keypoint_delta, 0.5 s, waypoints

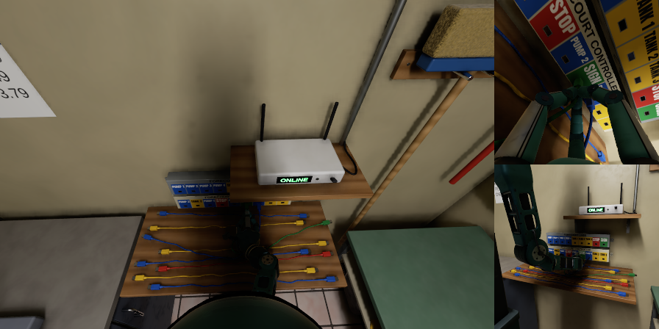R -1 780 453, -4 9 100, 86 -50 8, 0, tips 0 -6 152, 10 6 151, -6 4 153. Base. Camera 1733, 0 73 69, 100 0 0

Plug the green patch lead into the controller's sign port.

R500498492479513499524487502t500483500i509505502m488508500 B501500500
